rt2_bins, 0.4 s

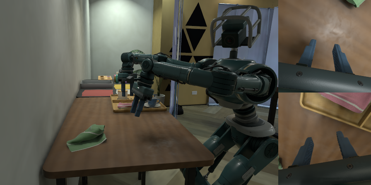R 570 -153 918, 0 15 -99, -84 -53 -8, 49. L 576 164 909, 30 2 -96, 27 -96 6, 36. Base. Camera 724 1042 1185, -18 -96 -21, -98 18 2

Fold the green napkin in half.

0 138 146 125 133 131 81 141 157 113 125 136 116 89 171 128 128 128
